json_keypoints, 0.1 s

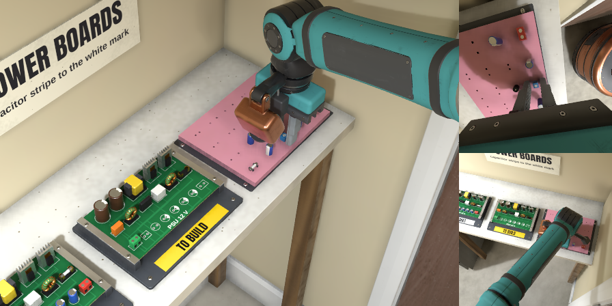R 711 -132 14, 0 0 -100, -99 -14 0, 20. Camera 173 539 873, 48 -48 -73, -68 -73 3
{"arm": {"points": [711.6, -132.1, 134.0, 730.9, -129.4, 13.9, 691.5, -134.8, 14.0]}}

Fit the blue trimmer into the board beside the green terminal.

{"arm": {"points": [711.4, -131.8, 133.7, 720.9, -130.3, 13.6, 701.0, -133.0, 13.7]}}
